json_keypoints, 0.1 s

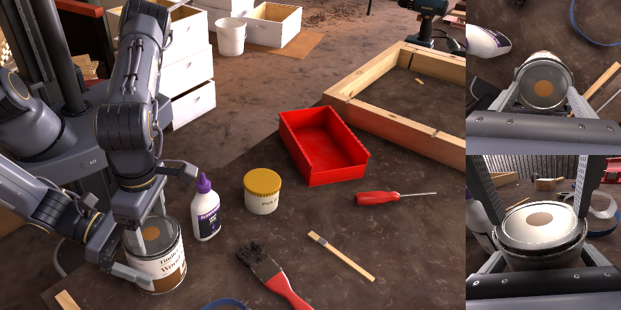R 557 -154 62, 82 48 -31, 50 -87 0, 105. L 552 -156 133, 1 0 -100, 50 -87 0, 82. Camera 973 -369 663, -54 56 -63, 73 69 -2
{"right": {"points": [458.3, -211.1, 99.6, 525.8, -99.9, 62.2, 588.4, -208.3, 62.4]}, "left": {"points": [551.6, -156.4, 252.8, 577.7, -200.5, 132.9, 527.0, -112.0, 132.7]}}

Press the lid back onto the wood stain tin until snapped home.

{"right": {"points": [458.2, -211.3, 99.5, 524.5, -98.1, 62.2, 589.5, -210.7, 62.4]}, "left": {"points": [552.6, -155.8, 248.2, 578.4, -199.6, 128.2, 527.7, -111.1, 128.3]}}
